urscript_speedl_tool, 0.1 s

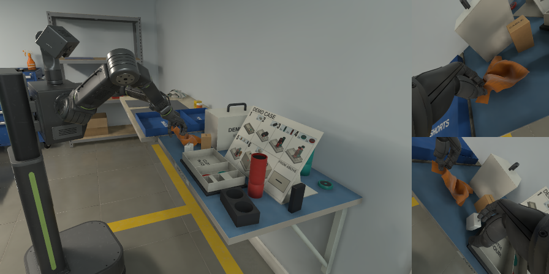R -133 431 1156, 0 100 0, 77 0 63, 44, tips 13 11 104, 18 67 105, 4 68 105, -10 68 102, -23 70 91. L -160 459 1352, 4 100 2, -89 5 -46, 0, tips 13 -35 105, 17 -47 105, 4 -45 107, -10 -40 103, -23 -41 92. Base. Camera 1357, 1 36 93, 100 -3 0

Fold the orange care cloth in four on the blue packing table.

speedl(in_tool([0.000, 0.000, 0.000, 0.00, 0.00, 0.00]), a=5) # right
rq_move(114) # right
set_thumb([0.000, 0.000, 0.000]) # right
set_index([0.000, 0.000, 0.000]) # right
set_middle([0.000, 0.000, 0.000]) # right
set_ring([0.000, 0.000, 0.000]) # right
set_little([0.000, 0.000, 0.000]) # right
speedl(in_tool([-0.020, -0.005, -0.025, 0.07, 0.02, 0.46]), a=5) # left
rq_move(255) # left
set_thumb([0.000, 0.000, 0.000]) # left
set_index([0.000, 0.000, 0.000]) # left
set_middle([0.000, 0.000, 0.000]) # left
set_ring([0.000, 0.000, 0.000]) # left
set_little([0.000, 0.000, 0.000]) # left
set_base([0.000, 0.000, 0.00])
